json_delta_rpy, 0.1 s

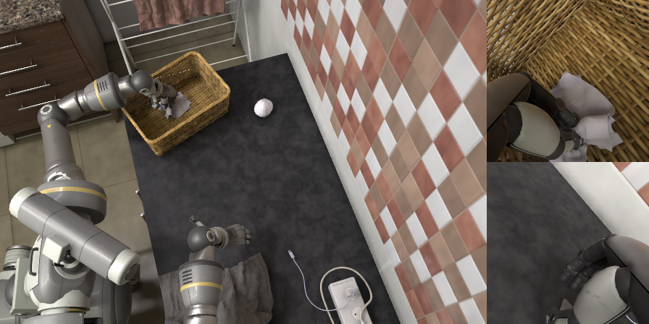R 690 75 107, 0 0 -100, 94 34 0, 28, tips 13 19 104, 18 60 106, 3 60 105, -10 60 103, -23 61 92. L 493 612 42, -18 -11 -98, -84 -50 21, 0, tips 12 -34 104, 20 -41 105, 2 -40 106, -11 -38 102, -23 -40 92. Camera 708 -334 1529, 2 42 -91, 99 -10 -2

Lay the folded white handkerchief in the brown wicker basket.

{"right": {"grip": 0.36}, "left": {"position": {"x": 2.9, "y": 1.6, "z": -4.0}}}
